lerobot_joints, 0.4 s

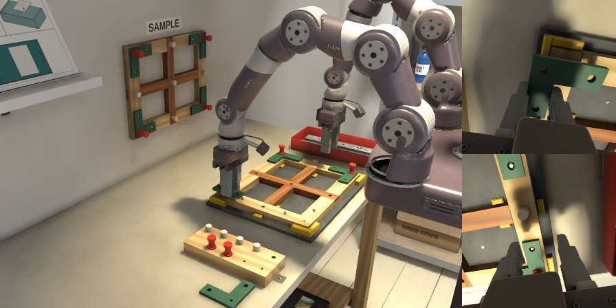R joints -8 19 23 123 0 15 7, 347 -151 87, 0 0 -100, 0 -100 0, 46. L joints 3 26 43 78 -1 34 -3, 466 215 58, -1 1 -100, -1 -100 -1, 29. Torso joints 708. Base. Camera -147 1135 647, 51 -76 -40, -83 -56 2
{"right_j1.pos": -7.6, "right_j2.pos": 19.2, "right_j3.pos": 23.2, "right_j4.pos": 122.8, "right_j5.pos": 0.2, "right_j6.pos": 14.7, "right_j7.pos": 7.2, "right_grip.pos": 49, "left_j1.pos": 3.5, "left_j2.pos": 25.5, "left_j3.pos": 43.0, "left_j4.pos": 77.8, "left_j5.pos": -0.8, "left_j6.pos": 34.0, "left_j7.pos": -3.3, "left_grip.pos": 31, "t1.pos": 708.4, "forward.pos": 0.0, "left.pos": 0.0, "turn_left.pos": 0.0}

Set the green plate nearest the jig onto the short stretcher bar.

{"right_j1.pos": -7.5, "right_j2.pos": 19.2, "right_j3.pos": 23.2, "right_j4.pos": 122.8, "right_j5.pos": 0.4, "right_j6.pos": 14.6, "right_j7.pos": 7.0, "right_grip.pos": 49, "left_j1.pos": -0.2, "left_j2.pos": 25.5, "left_j3.pos": 43.1, "left_j4.pos": 78.1, "left_j5.pos": 0.1, "left_j6.pos": 33.8, "left_j7.pos": -0.4, "left_grip.pos": 1, "t1.pos": 708.4, "forward.pos": 0.0, "left.pos": 0.0, "turn_left.pos": 0.0}
